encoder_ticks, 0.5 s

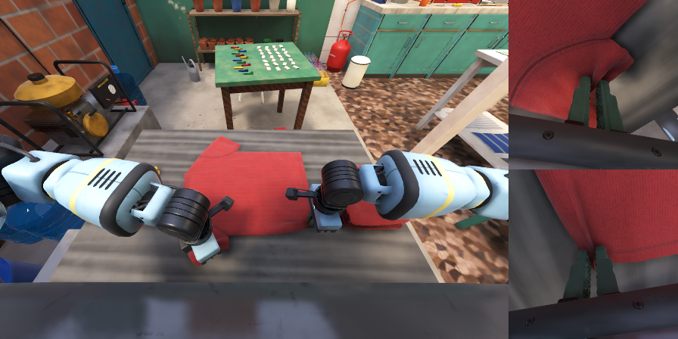R joints 103 46 -96 126 71 -82 -9, 382 -171 14, 0 1 -100, 100 1 0, 8. L joints 111 35 -109 134 70 -78 45, 316 123 14, 0 1 -100, -84 -54 0, 9. Torso joints 389. Base. Head 0 52. Camera 195 0 505, 61 0 -79, 0 -100 0
3219,2567,956,3479,2860,1112,1949,8,3316,2444,809,3575,2843,1157,2563,9,389,0,0,2048,2049,2641

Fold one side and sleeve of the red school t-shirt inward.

3217,2564,956,3466,2861,1115,1940,5,3315,2453,807,3568,2839,1163,2546,6,389,0,0,2048,2048,2641
